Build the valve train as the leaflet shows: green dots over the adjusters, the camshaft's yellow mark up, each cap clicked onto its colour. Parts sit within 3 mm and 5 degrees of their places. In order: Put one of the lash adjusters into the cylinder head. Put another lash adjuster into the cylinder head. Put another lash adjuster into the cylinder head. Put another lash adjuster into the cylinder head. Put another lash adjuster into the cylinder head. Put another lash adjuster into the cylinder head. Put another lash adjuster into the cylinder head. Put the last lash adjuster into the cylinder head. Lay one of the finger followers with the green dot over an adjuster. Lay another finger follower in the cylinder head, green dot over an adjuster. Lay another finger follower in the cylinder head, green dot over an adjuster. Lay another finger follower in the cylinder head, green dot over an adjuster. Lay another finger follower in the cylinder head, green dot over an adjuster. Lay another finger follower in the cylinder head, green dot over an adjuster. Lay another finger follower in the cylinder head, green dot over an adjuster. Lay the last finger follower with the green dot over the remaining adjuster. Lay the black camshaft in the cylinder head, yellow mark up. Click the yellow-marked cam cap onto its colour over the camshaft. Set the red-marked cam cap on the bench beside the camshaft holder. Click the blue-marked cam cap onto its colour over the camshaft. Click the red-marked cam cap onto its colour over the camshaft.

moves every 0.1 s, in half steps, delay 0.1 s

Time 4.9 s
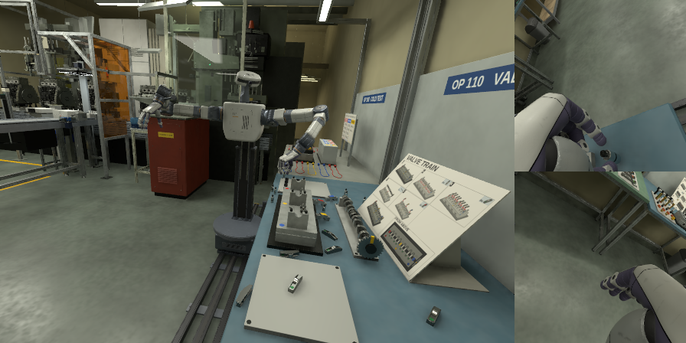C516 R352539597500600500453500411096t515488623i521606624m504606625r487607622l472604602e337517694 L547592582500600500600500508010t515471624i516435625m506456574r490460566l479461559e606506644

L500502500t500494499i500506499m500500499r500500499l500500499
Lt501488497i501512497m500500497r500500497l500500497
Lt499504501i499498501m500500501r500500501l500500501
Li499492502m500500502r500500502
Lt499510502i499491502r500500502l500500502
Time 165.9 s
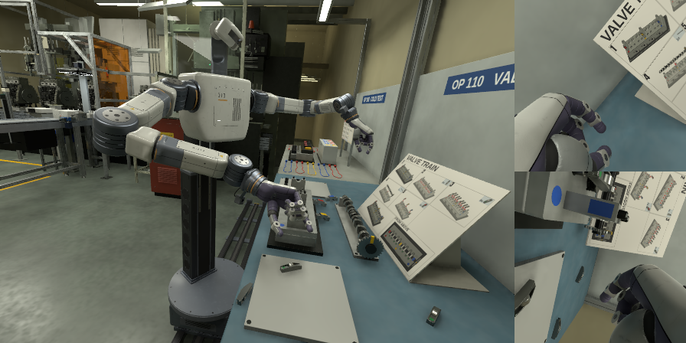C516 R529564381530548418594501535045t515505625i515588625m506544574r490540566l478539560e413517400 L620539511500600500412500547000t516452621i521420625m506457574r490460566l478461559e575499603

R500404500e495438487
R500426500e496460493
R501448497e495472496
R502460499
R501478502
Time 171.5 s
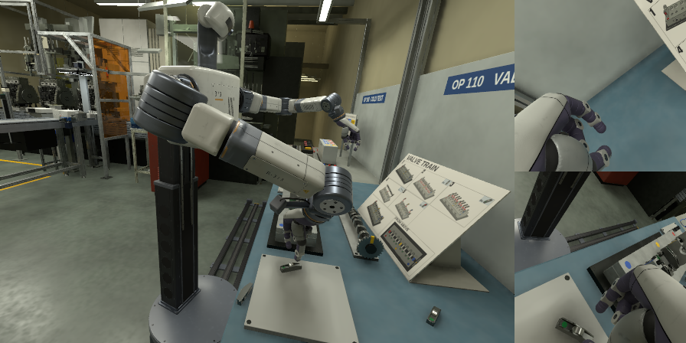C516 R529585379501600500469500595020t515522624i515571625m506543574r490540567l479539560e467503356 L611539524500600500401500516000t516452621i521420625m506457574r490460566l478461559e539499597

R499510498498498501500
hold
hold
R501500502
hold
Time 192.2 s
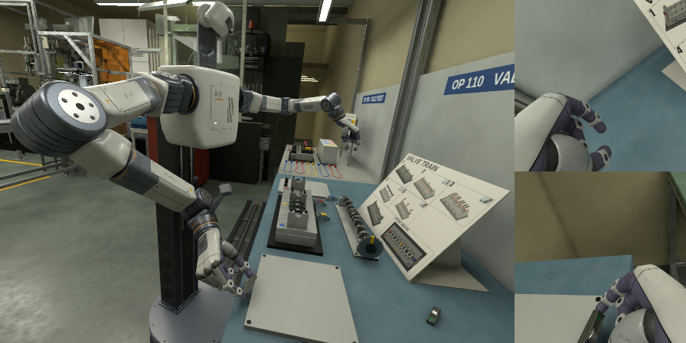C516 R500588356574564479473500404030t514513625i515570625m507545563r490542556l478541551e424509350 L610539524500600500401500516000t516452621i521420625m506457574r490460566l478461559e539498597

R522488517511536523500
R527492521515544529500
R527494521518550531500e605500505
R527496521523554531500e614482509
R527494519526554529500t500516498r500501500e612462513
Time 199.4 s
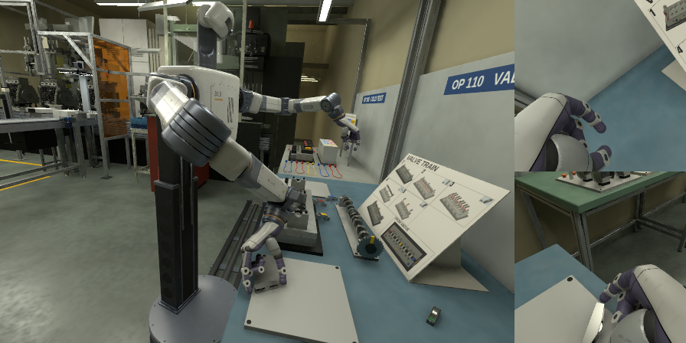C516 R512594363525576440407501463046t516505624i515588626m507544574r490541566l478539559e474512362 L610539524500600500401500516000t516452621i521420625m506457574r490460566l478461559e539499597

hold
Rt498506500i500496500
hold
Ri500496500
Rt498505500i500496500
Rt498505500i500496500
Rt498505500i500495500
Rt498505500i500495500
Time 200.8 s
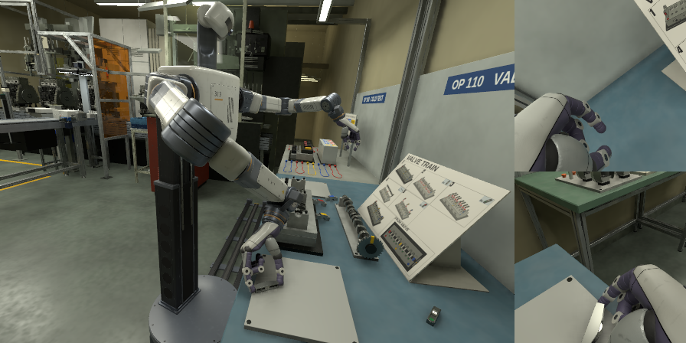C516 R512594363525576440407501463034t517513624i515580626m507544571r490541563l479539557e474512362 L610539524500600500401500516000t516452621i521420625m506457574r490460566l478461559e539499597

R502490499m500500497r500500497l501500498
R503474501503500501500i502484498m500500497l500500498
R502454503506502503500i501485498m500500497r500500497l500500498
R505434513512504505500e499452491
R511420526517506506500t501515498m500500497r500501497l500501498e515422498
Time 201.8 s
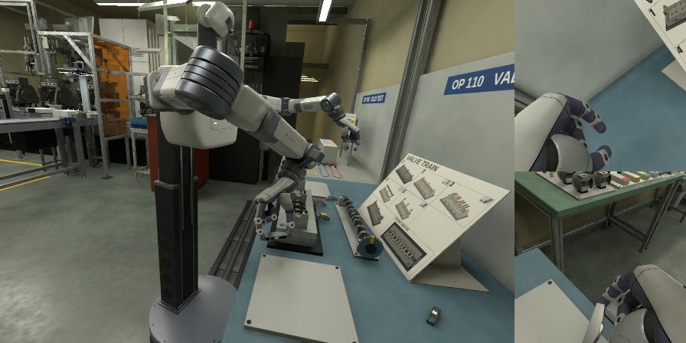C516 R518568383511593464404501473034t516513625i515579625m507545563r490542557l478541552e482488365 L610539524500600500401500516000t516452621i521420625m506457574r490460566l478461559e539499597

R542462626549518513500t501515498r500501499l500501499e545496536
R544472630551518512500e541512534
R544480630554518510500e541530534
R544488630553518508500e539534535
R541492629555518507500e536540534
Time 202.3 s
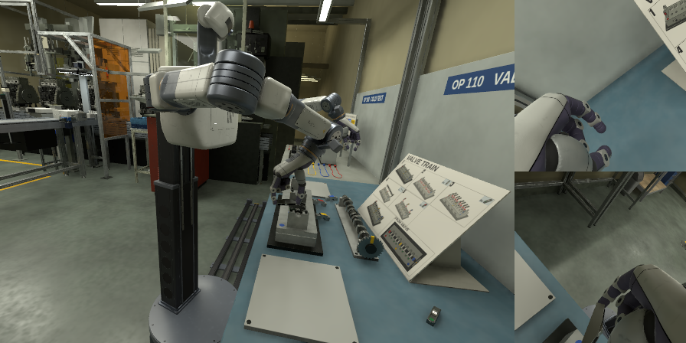C516 R528561414500600503401500487034t517513624i515579625m507545563r490543556l478542551e492491373 L611539524500600500401500516000t516452621i521420625m506457574r490460566l478461559e539499597

R539498630554518505500e531546533
R539500630555518502500e529554534
R540504632554518501500e525564534
R540504632553518499500
R540506632550518498500
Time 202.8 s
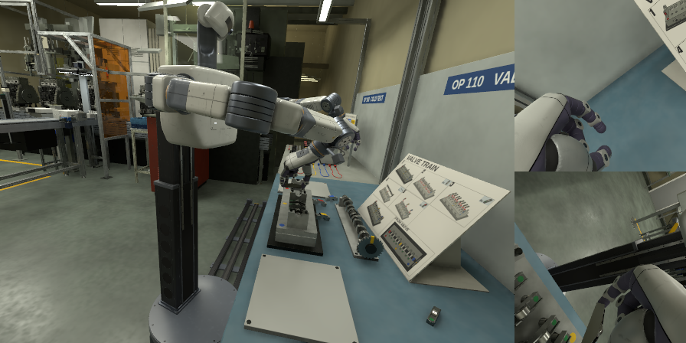C516 R537561446501590544400500501034t517513624i515579625m507545563r490543556l478542551e499503381 L610539524500600500401500516000t516452621i521420625m506457574r490460566l478461559e539499597

R541508633550518498500e521564548
R539516633546516496500e523560554
R536526628542514496500e518562559
R532538613535512496500e515566561
R527552589528510497500e505568555
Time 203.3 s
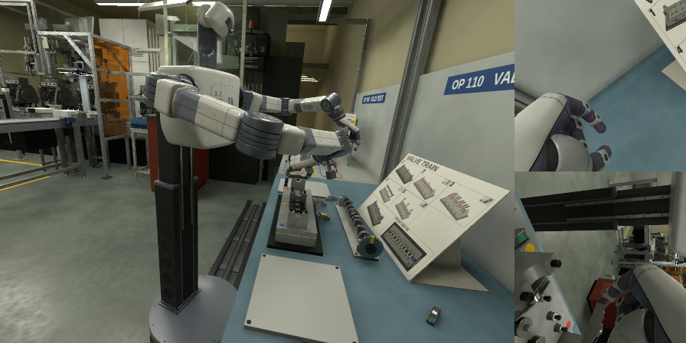C516 R546563474508571570401500512034t517513624i515579625m507545563r490543556l478542551e503515391 L610539524500600500401500516000t516452621i521420625m506457574r490460566l478461559e539499597

R517556557520508495500e500554539
R508550530512506497500e494540522
R502536511506504499500e496520509
R499522503e496514505
R500510500
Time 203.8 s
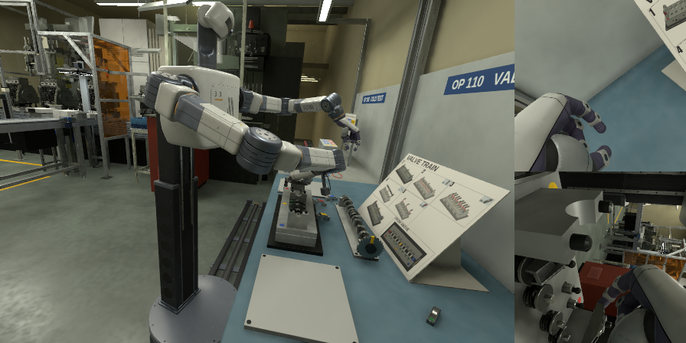C516 R549574485513562578401500517034t517513624i515579625m507545563r490543556l478542551e504526400 L610539524500600500401500516000t516452621i521420625m506457574r490460566l478461559e539499597

hold
hold
hold
R499506498499496498500
R498512497499492498500
R499516498
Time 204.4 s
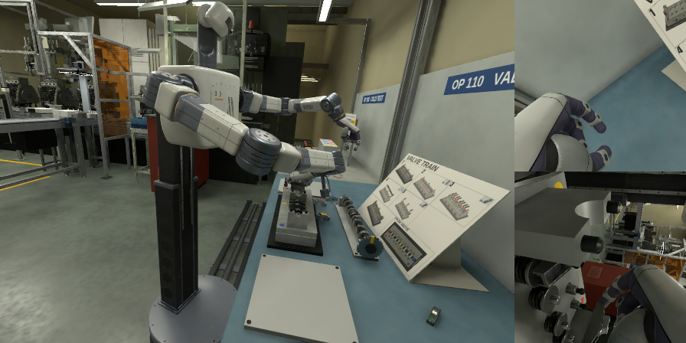C516 R549575485513562578401500516034t517513624i515579625m507545563r490543556l478542551e504527401 L610539524500600500401500516000t516452621i521420625m506457574r490460566l478461559e539499597

R500514500
R500512500
R500508500
R500506500
hold
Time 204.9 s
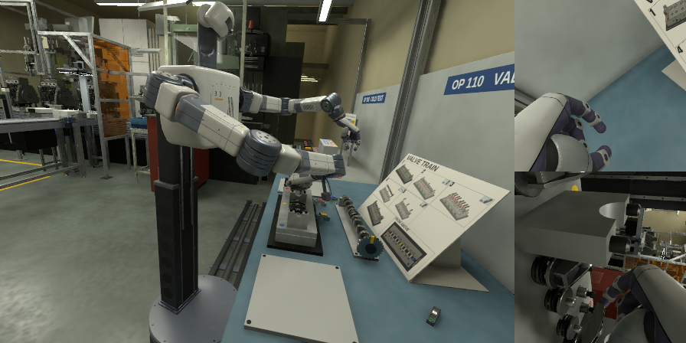C516 R549577485511562578401500514034t517513624i515579625m507545563r490543556l478542551e504528403 L610539524500600500401500516000t516452621i521420625m506457574r490460566l478461559e539499597

hold
hold
Rt500511499i501489499
Rt500504500i500496500
Rt500499500i500501500
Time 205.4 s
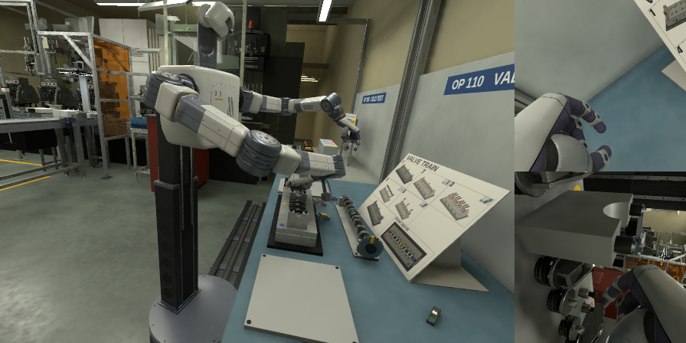C516 R549578485511562578401500514034t517513624i515579625m507545563r490543556l478542551e504528403 L610539524500600500401500516000t516452621i521420625m506457574r490460566l478461559e539499597

Rt500497500i500503500
Rt500495500i500505500
Rt499493500i500508500m500499505r500500503l500498504
Rt499496500i501505500m500498507r500499504l500499503
Rt499499500m500499507r500498507l501498506
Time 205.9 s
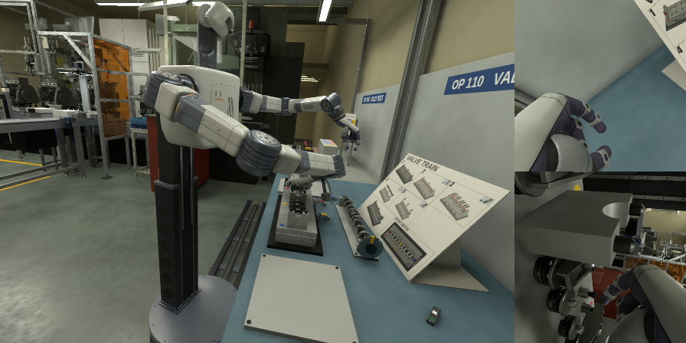C516 R549578485511562578401500514044t516506625i515587626m507544566r490542558l478541553e504528403 L610539524500600500401500516000t516452621i521420625m506457574r490460566l478461559e539499597

Rm500500506r500499504l500500503
R500496500r500501503l500500503
R498492501r500500502l500500502
R498484501m499500501r500500502
R500480500
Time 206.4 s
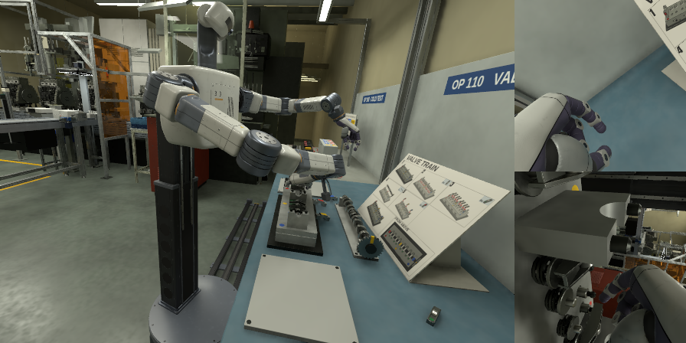C516 R549577485511562578401500514044t515506625i515587626m507543573r490541564l478540558e504528402 L610539524500600500401500516000t516452621i521420625m506457574r490460566l478461559e539499597

R502482499m500500501r500499501l501500501
R500486500r500499501
R500492500r500499501
Rl500499501
hold
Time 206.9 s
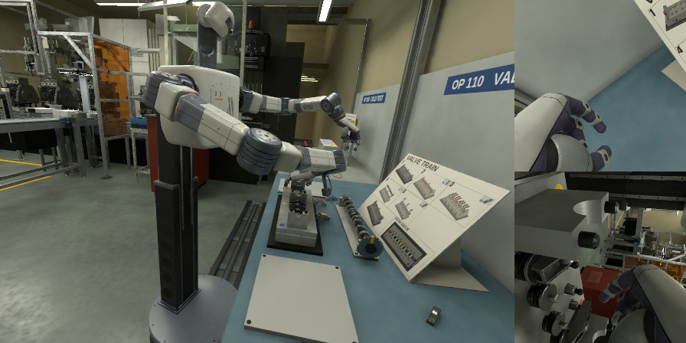C516 R549573485511562578401500514044t515506625i515587626m506543574r490540566l479539559e504526401 L610539524500600500401500516000t516452621i521420625m506457574r490460566l478461559e539499597

hold
R500490500
R500476500e504482491
R500454500
R499440498
R500418500
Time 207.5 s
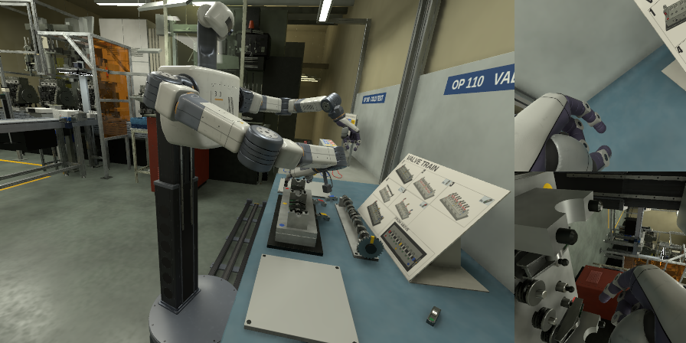C516 R549568485511562578401500514044t515506625i515587626m506543574r490540566l479539560e505523399 L610539524500600500401500516000t516452621i521420625m506457574r490460566l478461559e539499597

R500408500e506456483
R500414500e508454486
R500432500
R500450500
R500464500
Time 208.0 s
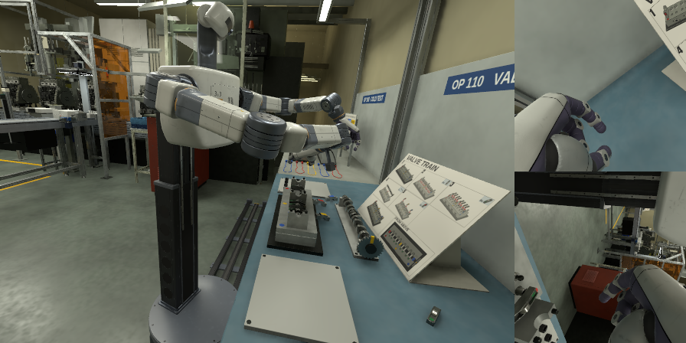C516 R549549485511562578401501514044t515506625i515587626m506543574r490540566l479539560e506514396 L610539524500600500401500516000t516452621i521420625m506457574r490460566l478461559e539499597

R500480500
hold
hold
hold
hold
B501498504
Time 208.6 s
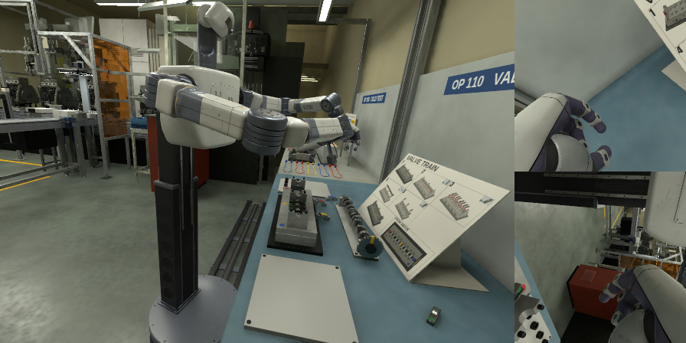C516 R549546485511562578401500514044t515506625i515587626m506543574r490540566l479539560e506513396 L610539524500600500401500516000t516452621i521420625m506457574r490460566l478461559e539499597

B502495512
B502491522
B503487530
B505483539
B506479547
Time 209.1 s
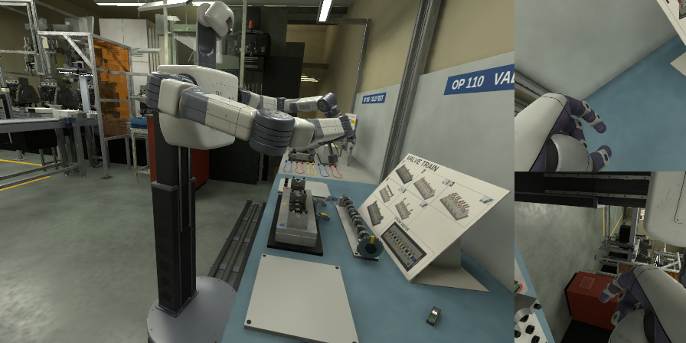C516 R548546488506562578400500507044t515506625i515587626m506543574r490540566l479539560e510513397 L607539531500600500400500510000t516452621i521420625m506457574r490460566l478461559e533499599

B505475554
B505470561
B505467567
B503463574
B501461578
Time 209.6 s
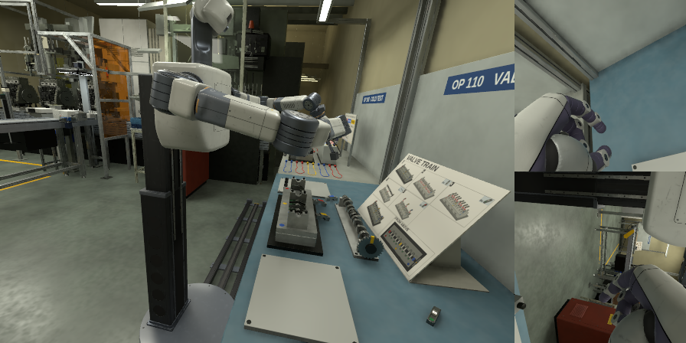C516 R542546497487562577401500483044t515506625i515587626m506543574r490540566l479539560e528513400 L589539553500600500401500486000t516452621i521420625m506457574r490460566l478461559e499499601

B500458581
B497456584
B494455586
B491455587
B488456587
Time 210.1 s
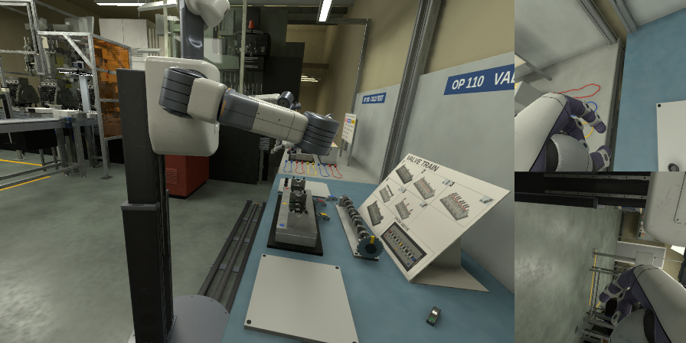C516 R528546504467562571410500457044t515506625i515587626m506543574r490540566l479539560e540513405 L558539571500600500408500460000t516452621i521420625m506457574r490460566l478461559e463499594

B486457585
R498500501502500499500 B484459584
B482462582
B481466578
B481470572
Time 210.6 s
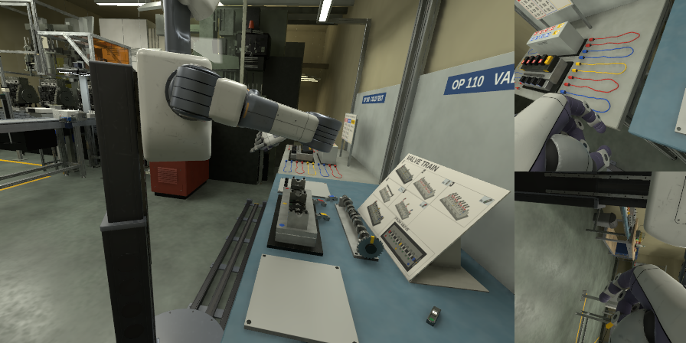C516 R502546507445561557428501430044t515506625i515587626m506543574r490540566l479539560e545513419 L509539580500600500426500432000t516452621i521420625m506457574r490460566l478461559e407499569

B481473567
R503500501 B482477561
B483480554
B485484546
B487488538
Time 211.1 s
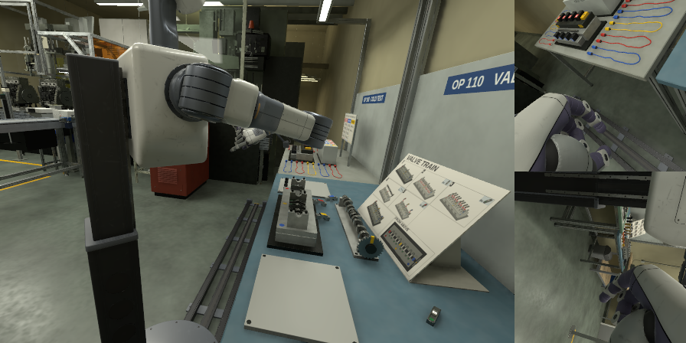C516 R481545505435562544444501417044t515506625i515587626m506543574r490540566l479539560e542513429 L472539578500600500442500418000t516452621i521420625m506457574r490460566l478461559e375499546

B490491530
B493494521
B496497512
hold
hold
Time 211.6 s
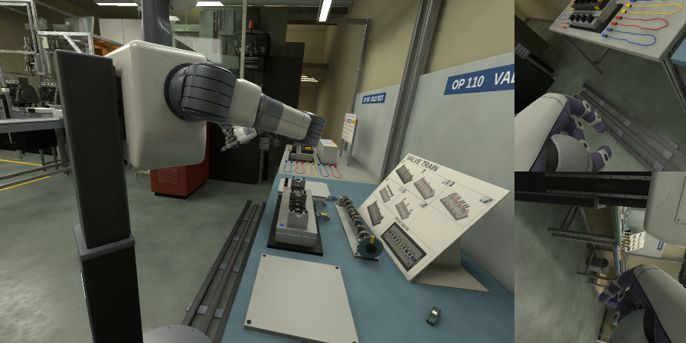C516 R473545505432562540450501413044t515506625i515587626m506543574r490540566l479539560e540513432 L460539577500600500448500415000t516452621i521420625m506457574r490460566l478461559e366499538

hold
hold
hold
R503494494500502500500t500504500i500496500
R509490488t500511500i500488500
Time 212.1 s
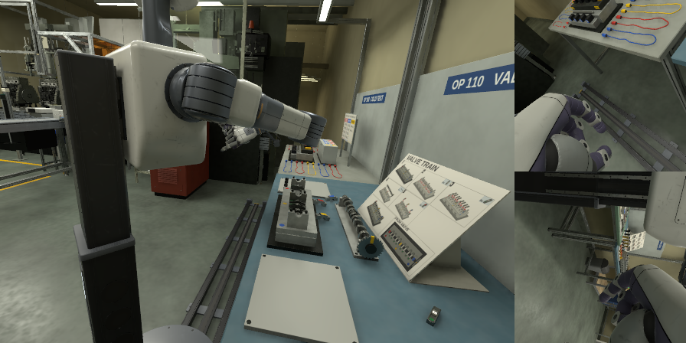C516 R474545505432562540450501413044t515506625i515587626m506543574r490540566l479539560e540513432 L460539577500600500448500415000t516452621i521420625m506457574r490460566l478461559e366499539

R521486473499506498500
R534488459498510497500t500510500i500489500
R551492440497514495500t500508500i500495500e554492426
R561496422497518495500t500499500e561490406
R574498405495522496500t500504499i500492499m500500499r500500499l500500499e566486380
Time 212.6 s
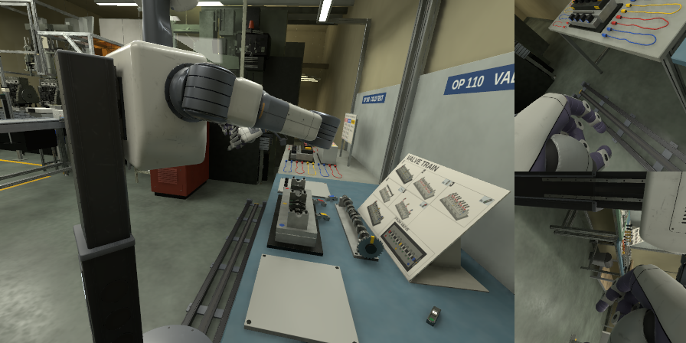C516 R483543494438564545442501418023t515520625i516573626m506543574r490540566l479539560e550512418 L460539577500600500448500415000t516452621i521420625m506457574r490460566l478461559e366499538

R581498394494526494500t500501499i500497499m500501500r500501500
R588498390491530493500t500508499i500493499m500500499r500500499
R589498387490532492500t499501500i499503500m500500501r500500501e538486343
R589500387490534492500l501500501e525474341
R586500389490534492500t500498501e510472343
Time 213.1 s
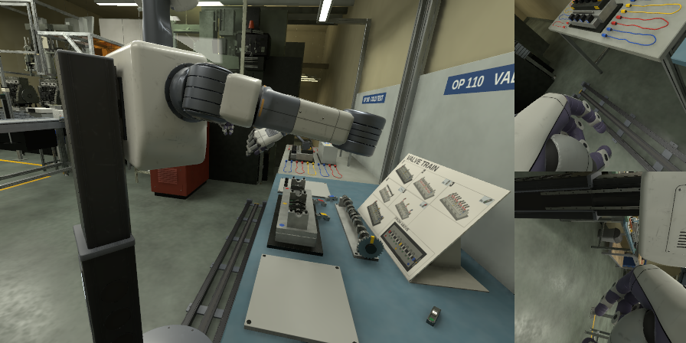C516 R504543468455570555424501435018t515523624i515570625m507543574r490540566l479539559e561508382 L460539577500600500448500415000t516452621i521420625m506457574r490460566l478461559e366499538

R586500389489536493500e495474345
R586498389487538494500e481474349
R588498390487540494500e468470352
R587498391486540496500
R587500391486540496500
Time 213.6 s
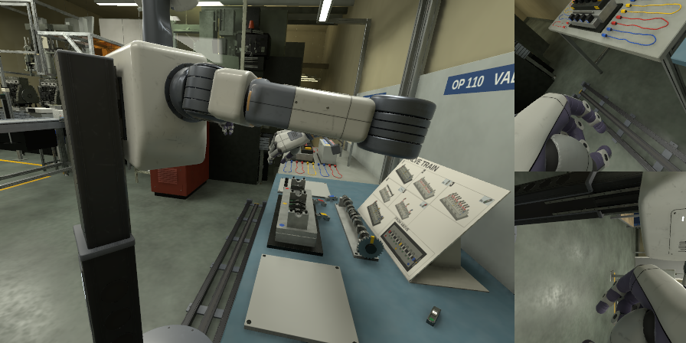C516 R525543442477578559407501463020t515522625i515571625m507543575r490540566l479539560e556501345 L460539577500600500448500415000t516452621i521420625m506457574r490460566l478461559e366499538

R587500391485542497500
R589500392484542496500
R588502393485542497500
R588506393485542497500
R589508392484542500500
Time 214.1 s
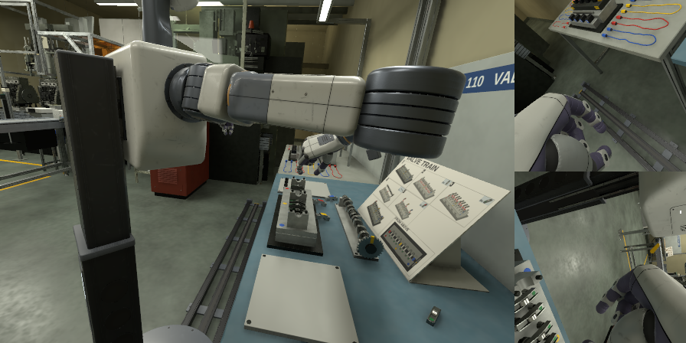C516 R547543415498584553400500497020t515522625i515571625m507543575r490540566l479539560e540496321 L460539577500600500448500415000t516452621i521420625m506457574r490460566l478461559e366499538

R589510392484542500500
R588514393485542502500
R589518394485542502500
R589524394486540504500
R587528395486538504500
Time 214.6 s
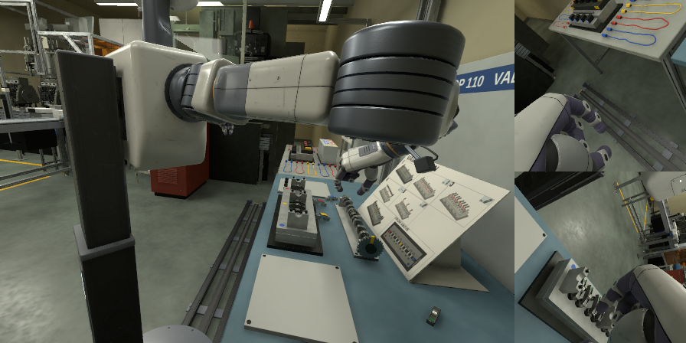C516 R568547389513590541405500530020t515522625i515571625m507543575r490540566l479539560e530492311 L460539577500600500448500415000t516452621i521420625m506457574r490460566l478461559e366499538

R587536395487538505500e489502490
R586544398487538505500
R586554401487536505500
R580566407489534504500
R575580414490532506500
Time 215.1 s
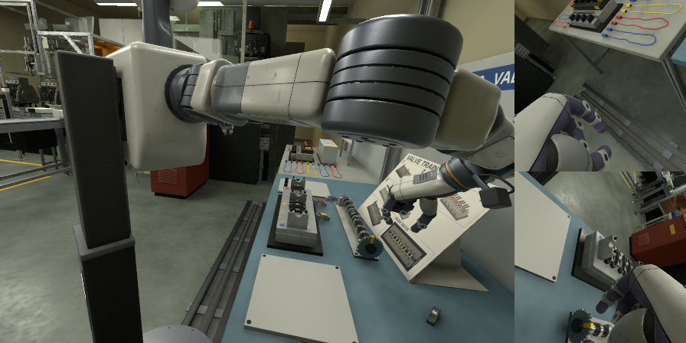C516 R589558364518595527418499557020t515522625i515571625m507543575r490540566l479539560e530493311 L460539577500600500448500415000t516452621i521420625m506457574r490460566l478461559e366499539

R566594426491530505500
R554604442491526505500
R537606460493524504500
R522596478495518503500
R508574490497512502500e522518526
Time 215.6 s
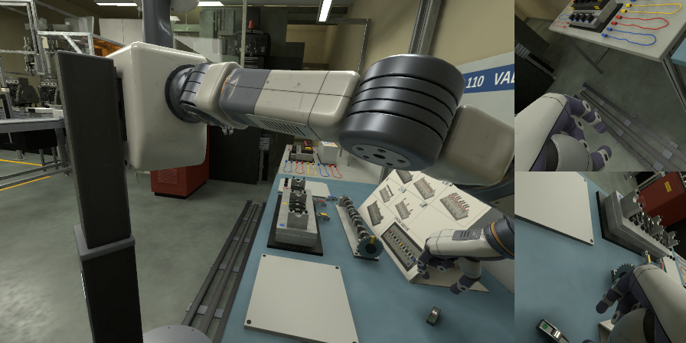C516 R600582351518597518432499574020t515522625i515571625m507543575r490540566l479539560e539500319 L460539577500600500448500415000t516452621i521420625m506457574r490460566l478461559e366499539

R503552498497506499500
R501528502497504499500
R501518502
hold
hold
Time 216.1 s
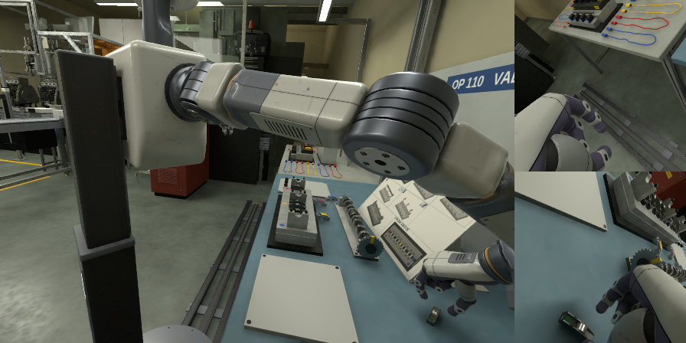C516 R601589350518597516435500576020t515522625i515571625m507543575r490540566l479539560e542502322 L460539577500600500448500415000t516452621i521420625m506457574r490460566l478461559e366499539

hold
R500512500t500507500i500496501
R500522500503500501500
R500530500t500507500i500495500
R502526499t500505500i501493500
R502520499t500505500i501493500
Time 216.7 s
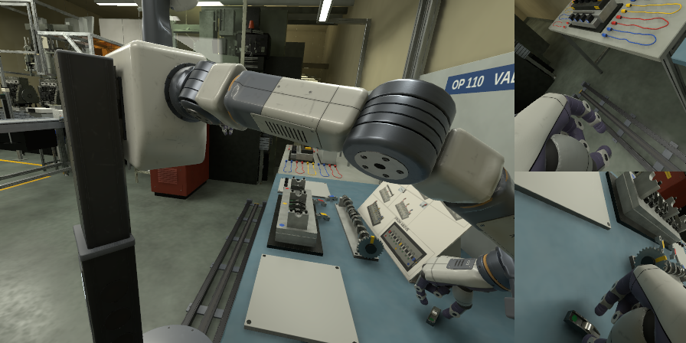C516 R601593350518597517435499576011t515529625i515567626m507543575r490540566l479539560e543504324 L460539577500600500448500415000t516452621i521420625m506457574r490460566l478461559e366499539

R500512500t500505500i501494500
Rt500505500i501493500
Rt499506500i500494500
Rt500503499i500497499
Rt501507497i501493497m500500498r500500499l500500499
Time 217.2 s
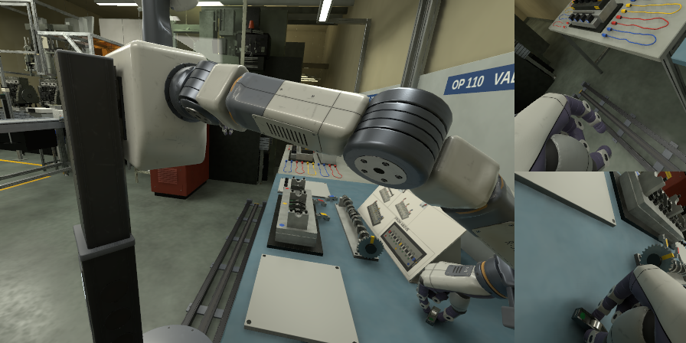C516 R601595350518597517435499576002t515534626i516559627m507543575r490540566l479539560e544505325 L460539577500600500448500415000t516452621i521420625m506457574r490460566l478461559e366499539

Rt502511496i502489496m500500497r500500497l500500497
R500498500t501513496i502488496m500500497
R500490500i502488496m500500497r500500497l501500497
R500480500m500500497r500500497l501501497
R499462503500504500500m500500497r500500497
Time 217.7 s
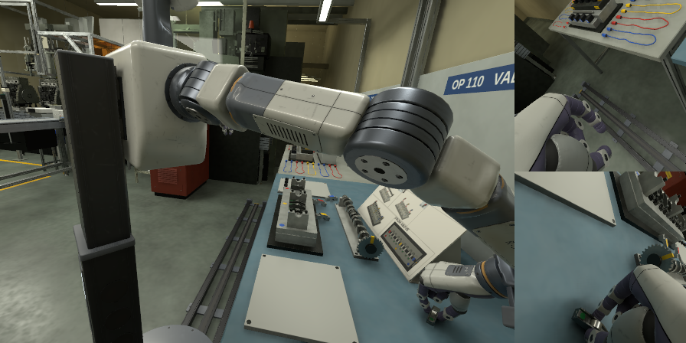C516 R601595350518597517435499576001t515535624i516558626m507544571r490540563l479539556e543505325 L460539577500600500448500415000t516452621i521420625m506457574r490460566l478461559e366499539

R495446508500506500500
R491426519500510500500t502512496m500500497r500500497l500500498
R482412536500512500500
R469406565500516500500m500500497r500501497l500500498
R457410588500520500500
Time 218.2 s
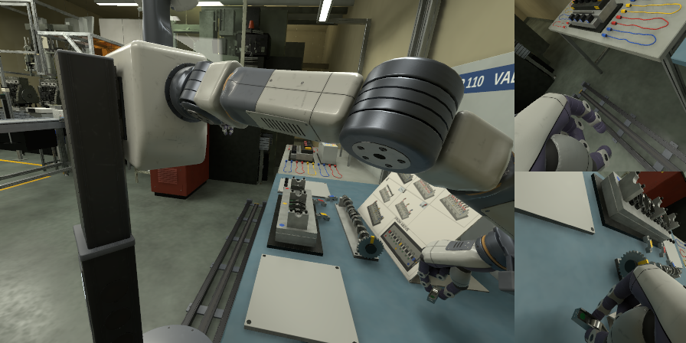C516 R599579355520597515440500580000t515536624i516558626m507544566r491540559l479540553e535496315 L460539577500600500448500415000t516452621i521420625m506457574r490460566l478461559e366499539

R449426607500522500500m500500497l500501499
R444440617501524502500m500501498r499501499l500501499
R441456625501526502500e481492483
R440464626503528501500e490500492
R439472629503528501500m500501499r500501499l500501499
